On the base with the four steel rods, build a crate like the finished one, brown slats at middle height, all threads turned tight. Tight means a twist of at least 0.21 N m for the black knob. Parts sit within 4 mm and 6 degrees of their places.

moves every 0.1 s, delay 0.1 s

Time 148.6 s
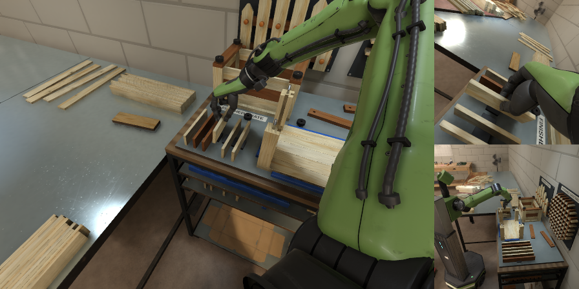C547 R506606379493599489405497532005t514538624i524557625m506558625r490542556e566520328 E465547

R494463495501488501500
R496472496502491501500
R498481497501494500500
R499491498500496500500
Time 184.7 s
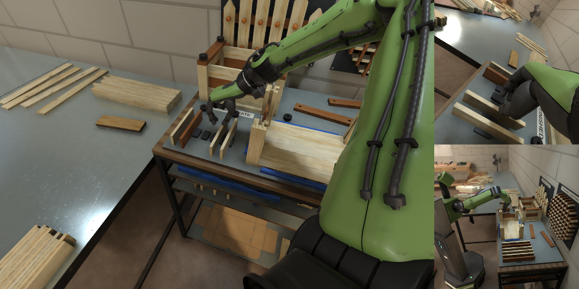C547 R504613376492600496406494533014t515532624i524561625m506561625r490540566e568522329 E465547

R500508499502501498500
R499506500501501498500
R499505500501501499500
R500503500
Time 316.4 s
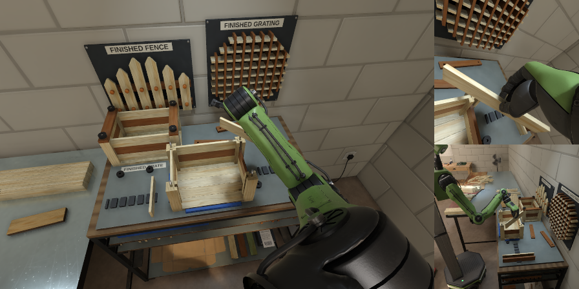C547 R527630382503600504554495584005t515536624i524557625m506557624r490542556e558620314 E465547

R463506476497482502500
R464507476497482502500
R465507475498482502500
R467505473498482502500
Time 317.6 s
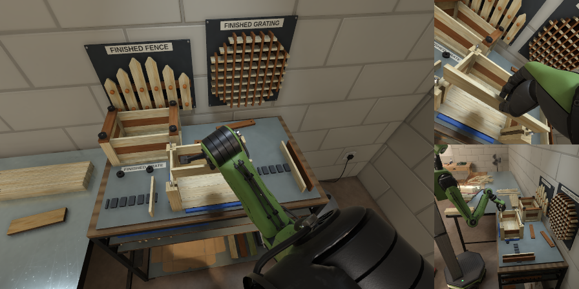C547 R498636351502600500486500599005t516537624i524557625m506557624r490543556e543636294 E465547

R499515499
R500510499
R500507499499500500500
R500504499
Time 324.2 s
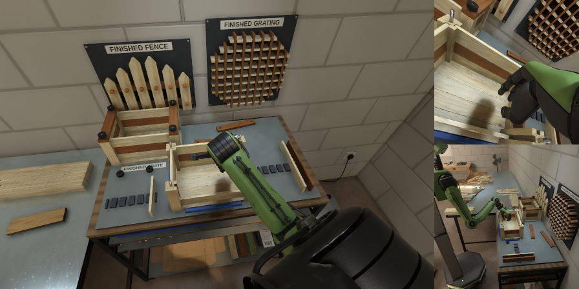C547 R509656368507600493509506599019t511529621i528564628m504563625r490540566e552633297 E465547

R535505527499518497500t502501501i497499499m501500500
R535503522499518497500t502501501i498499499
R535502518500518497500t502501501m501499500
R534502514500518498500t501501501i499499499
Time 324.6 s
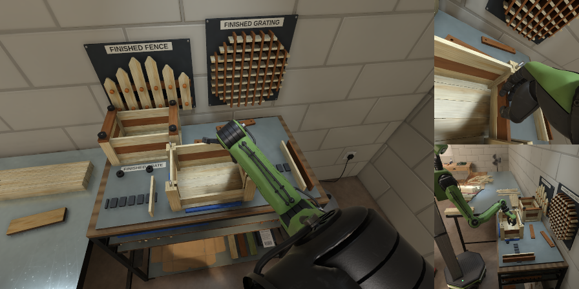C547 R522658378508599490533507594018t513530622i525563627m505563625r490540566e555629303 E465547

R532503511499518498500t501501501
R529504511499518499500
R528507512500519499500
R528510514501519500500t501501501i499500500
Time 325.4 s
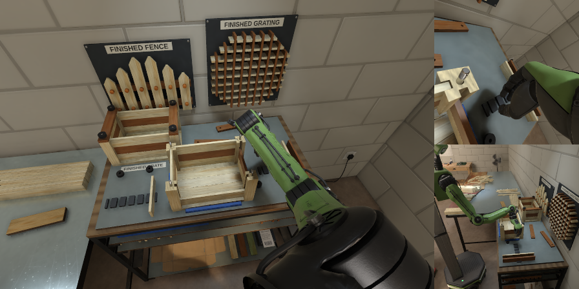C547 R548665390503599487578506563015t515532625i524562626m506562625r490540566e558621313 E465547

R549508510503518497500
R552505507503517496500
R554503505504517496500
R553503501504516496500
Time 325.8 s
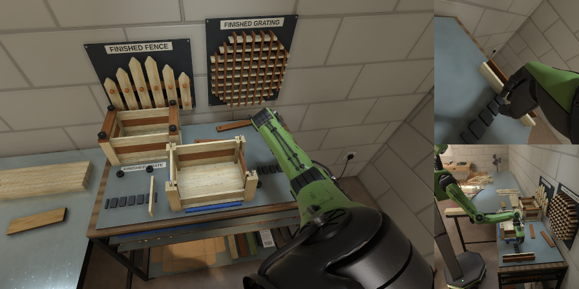C547 R571669395504599490593500537015t515532625i524562626m506562625r490540566e562614318 E465547

R549506498503514496500
R542511496503512498500
R531514496503509499500
R517515497502504500500
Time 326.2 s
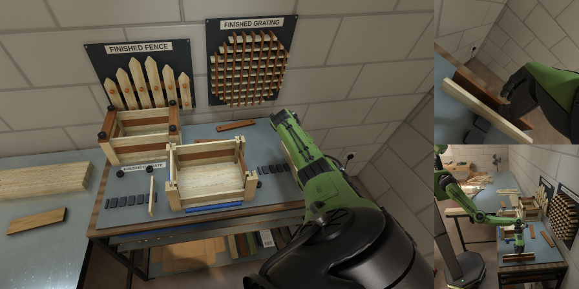C547 R591673395506600493598495517015t515532625i524562626m506562625r490540566e564610321 E465547

R506513498502501501500
R501510499
R500507499
hold
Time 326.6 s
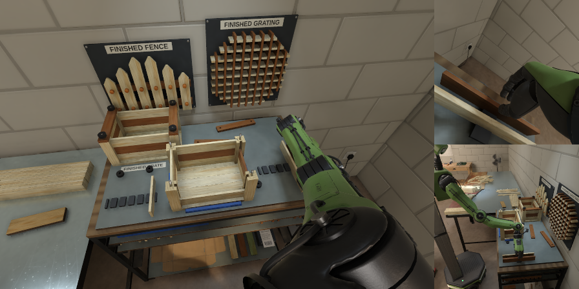C547 R594678395505600496599496515015t515532625i524562626m506562625r490540566e564610321 E465547

R499501500500500500500
hold
hold
R500503499500500500500
R499506499500500501500
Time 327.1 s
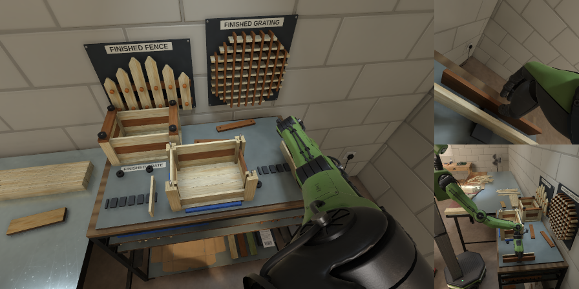C547 R594679395505600496599496515015t515532625i524562626m506562625r490540566e563610321 E465547

R499507499
R500506500500500501500
R500505500501500501500
R500505500501500501500
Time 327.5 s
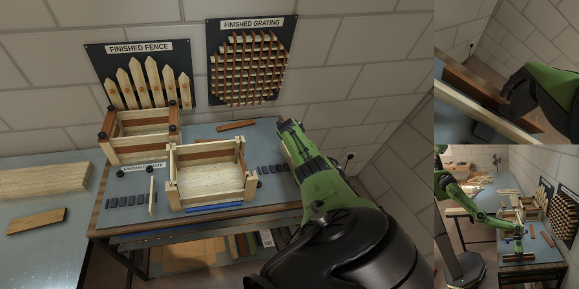C547 R593682394503600496599498515015t515532625i524562626m506562625r490540566e562610322 E465547

R500506499
R500506500500500501500
R500506500501500501500
R500505500501500501500
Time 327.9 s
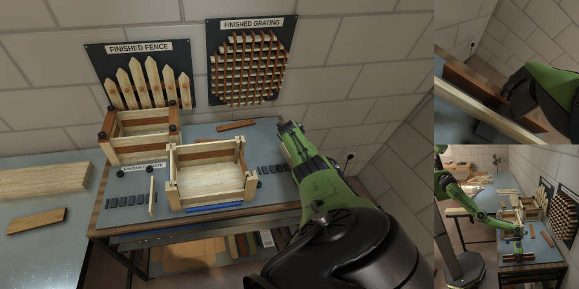C547 R593684395501600497599499515015t515532625i524562626m506562625r490540566e561610322 E465547

hold
hold
hold
Rt500506500i500494500m500496501
hold
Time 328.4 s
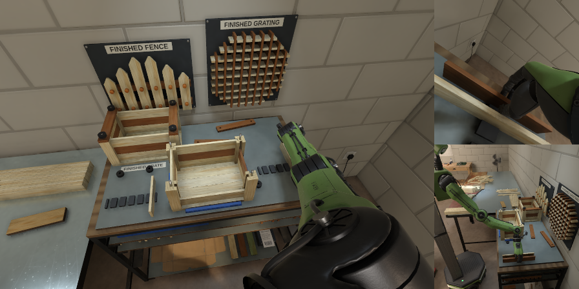C547 R593685395501600497599500515013t515533625i524560626m506561625r490540566e561610322 E465547

Rt500506500i500493500m500495500
Rt500501499i500498499m500494499
Rt500503499i500497499m500499499
Rt501509497i499495498m500498498
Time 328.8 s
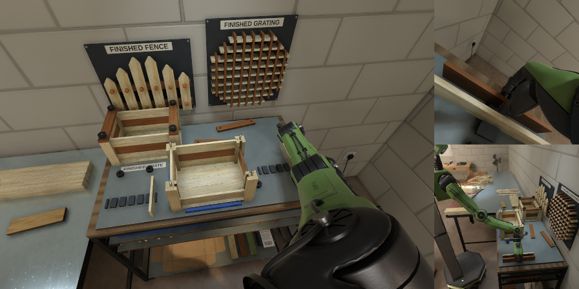C547 R593685395501600497599500515007t515535625i524556626m506556626r490540566e561610322 E465547

Rt501514496i499494498m500497498r500500497
Rt502516495i498492498m500495498
Ri498492497r500500497
Rt502514495m500494497r500500497
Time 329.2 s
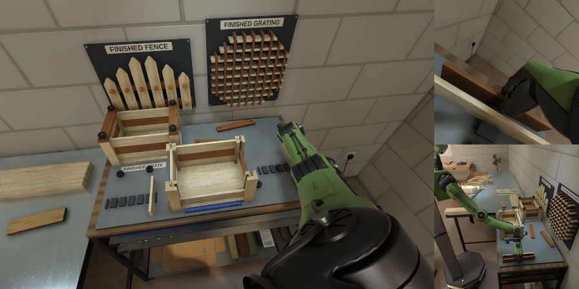C547 R593685394501600497599500515005t515537625i524556626m506558625r490540563e561610322 E465547

Rr500500497
Rr500500497
hold
R499499500r500501497
R499497500499500500500
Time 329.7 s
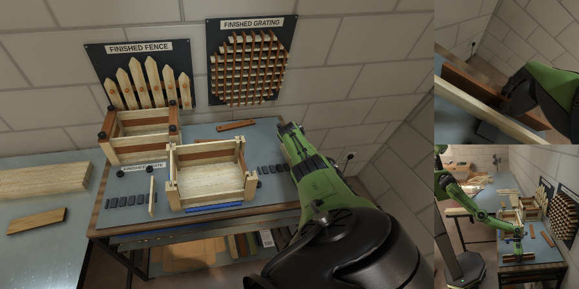C547 R593685394501600497599500515005t515537624i524556626m507557625r490540559e561610322 E465547

R500495500
R500494500499500499500m499494498r500501499
R499493501
R499490501498500499500
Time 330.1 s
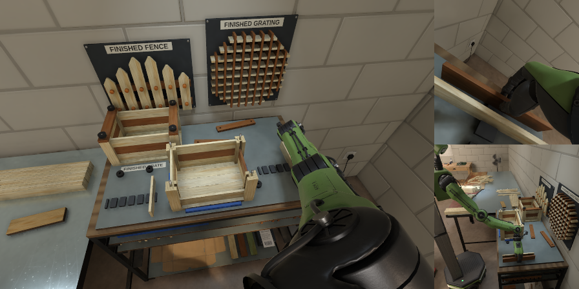C547 R593683395502600496599499515005t515537624i524556626m506557625r490542557e561610322 E465547

R500485501497500499500r499501499
R500479501498501498500
R499478501498501497500
R499482499
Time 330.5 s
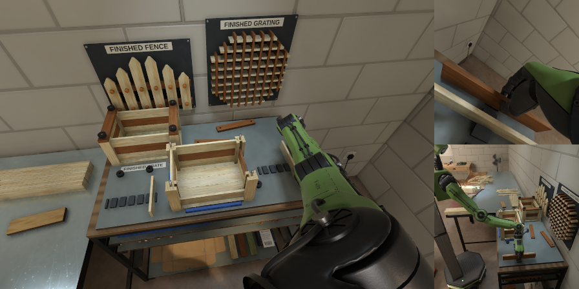C547 R593675395504600493599497514005t515537624i524556626m506557625r489543556e563609322 E465547

R500488499499500499500
R500494499
R500498500500500500500
hold
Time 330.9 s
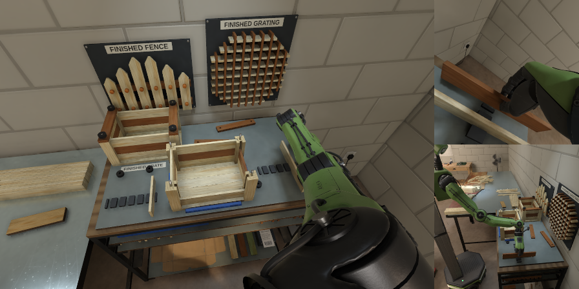C547 R593672395506599492599495514005t515537624i524556626m506557625r489543556e564608322 E465547

hold
R498492503500497499500
R495484506501494498500
R487478510502491498500
R477474513502488499500
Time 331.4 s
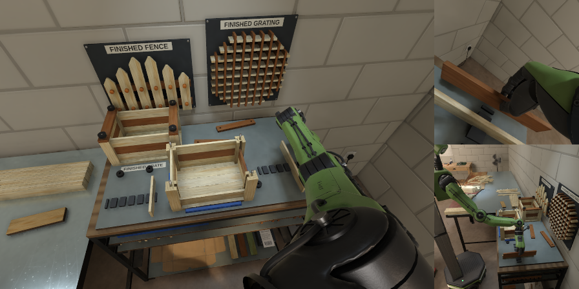C547 R592669396508599492598494518005t515537624i524556626m506557625r489543556e565608321 E465547

R467474514503485500500
R459475514504484501500
R455477511504484502500
R453477508503484502500
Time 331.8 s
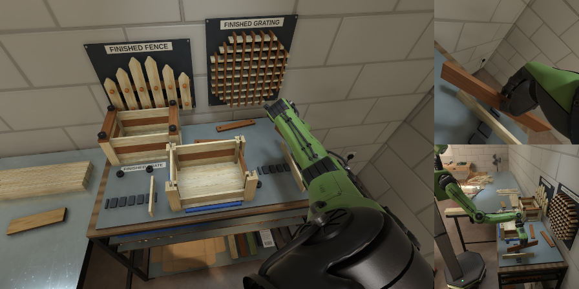C547 R577657403509600500591492540005t515537624i524556626m506557625r489543556e566611319 E465547

R454477504503483501500
R454475501504483501500
R458474496504483500500
R463472491503483498500
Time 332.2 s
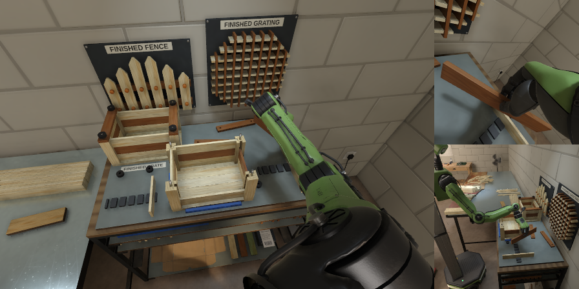C547 R560648404507600506580491559005t515537624i524556626m506557625r489543556e565613318 E465547

R471470485501483495500
R478472479500484493500
R483477474499485492500
R485483470498485491500
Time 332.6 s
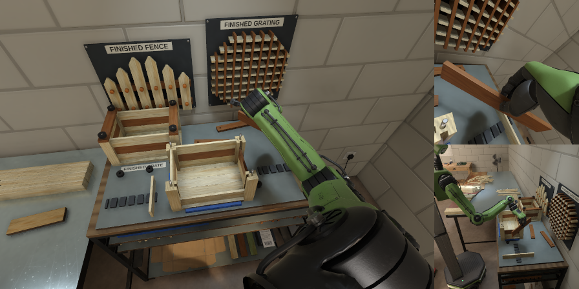C547 R547635397513598512560483578005t515537624i524556626m506557626r489543556e569614314 E465547

R483494467496486492500
R480507466493487495500
R475522470492490500500
R472532477491493504500
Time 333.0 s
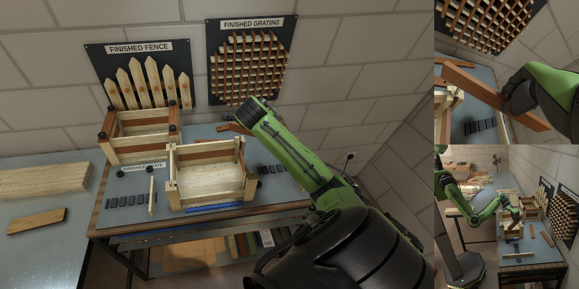C547 R540634383520598509541484590005t515537624i524556626m506557626r489543556e570619308 E465547

R473534484491496506500
R475530490493498507500
R480523493495499506500
R486516495497500504500
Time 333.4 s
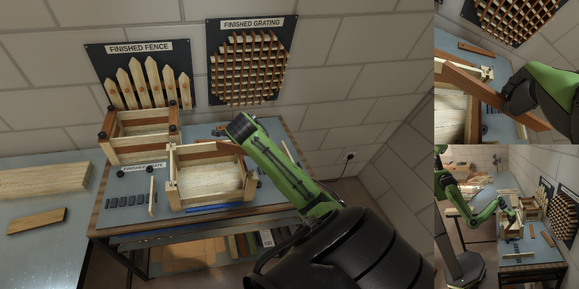C547 R529647376512599499537497593005t515537624i524556626m506557626r489543556e562626303 E465547

R493508498
R497502499500500501500
hold
hold
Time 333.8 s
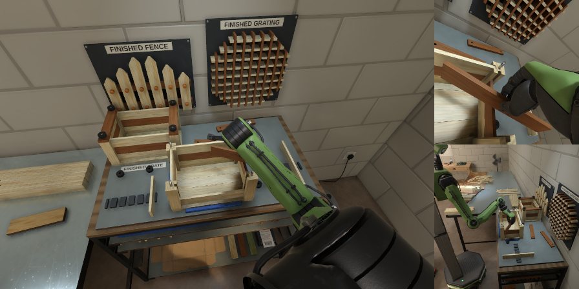C547 R526650375509600497537500593005t515537624i524556626m506557626r489543556e561627303 E465547

B500500501
B500500511
B500500526
B500500537
R498500501 B500500535
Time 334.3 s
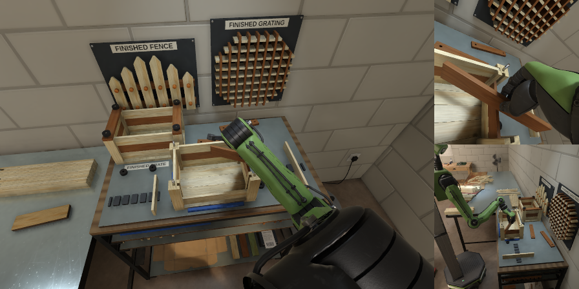C547 R526650375509600497537500593005t515537624i524556626m506557626r489543556e561627303 E465547

B500500520
R501499500
hold
R501500499
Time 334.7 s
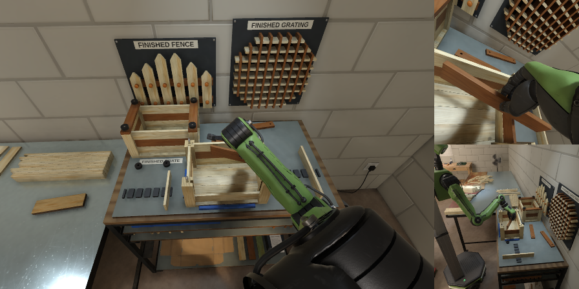C547 R526650375509600497537500593005t515537624i524556626m506557626r489543556e561627303 E465547

hold
hold
hold
hold
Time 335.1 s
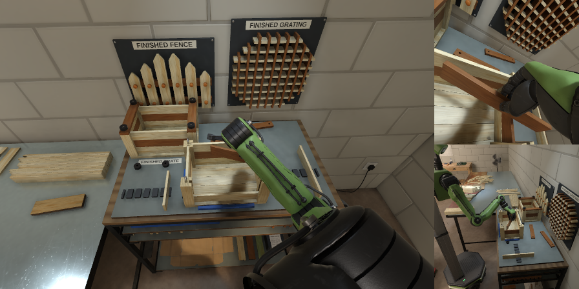C547 R526650375509600497537500593005t515537624i524556626m506557626r489543556e561627303 E465547

R495495495500497500500
R489489489501494500500
R482483481501491501500
R478478474501488501500
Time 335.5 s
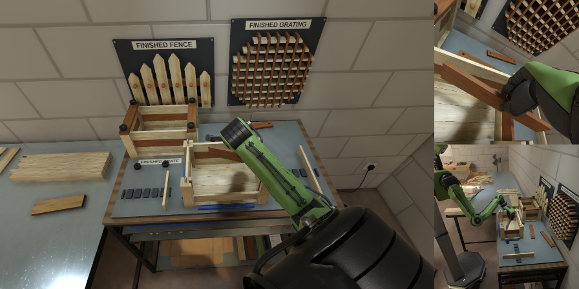C547 R523647372509600498531499595005t515537624i524556626m506557626r489543556e560628301 E465547

R477474468502485501500
R478472465503484501500
R481479463503484501500t503513496m500493497
R484490466502485501500
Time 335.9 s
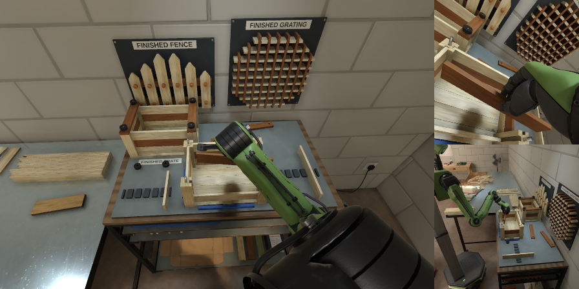C547 R514636359508600504510495599005t515537624i524556626m506557626r489543556e558632297 E465547

R490508478500490501500
R496521491498496501500
R499522498498499501500
R499515500
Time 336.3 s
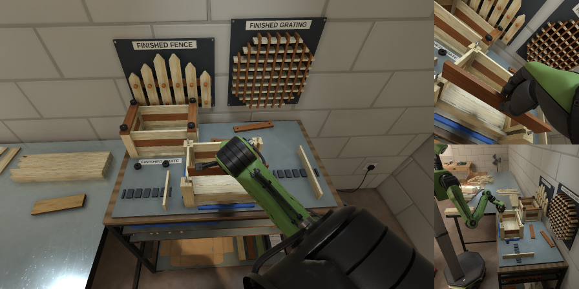C547 R511641351506600505498495600005t515537625i524556626m507557625r489543556e560634289 E465547

R499510500499500501500
R500507499
R500504499
hold
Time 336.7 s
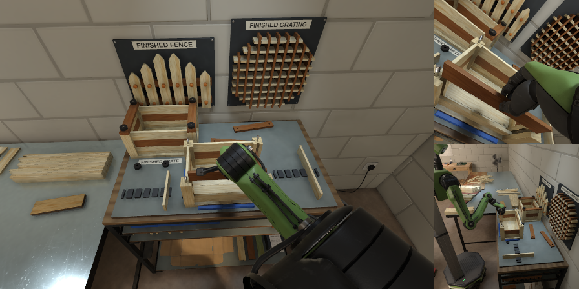C547 R510644351505600504498496600005t515537625i524556626m507557625r489543556e561635287 E465547

hold
hold
R499499501500499500500
R499498501500498499500
R499498501
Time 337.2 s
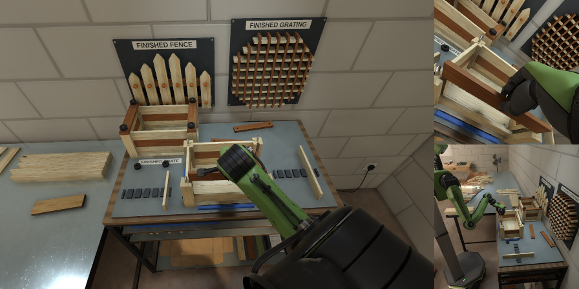C547 R510645351505600504497496600005t515537625i524556626m507557625r489543556e561635287 E465547

R499499501500499499500
R499500500500499499500
hold
hold
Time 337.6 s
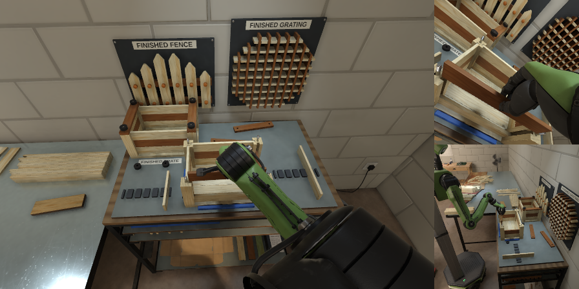C547 R510644351506600504495496600005t515537625i524556626m507557625r489543556e560635288 E465547

R501501499
R502502499
hold
R500501500
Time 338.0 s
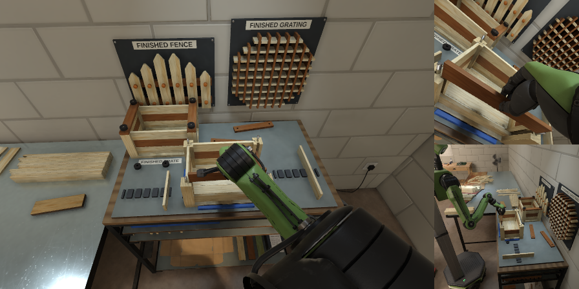C547 R511645351507600504495496600005t515537625i524556626m507557625r489543556e561635287 E465547

R500503499499500500500
R500506499
R500505500
R500502502
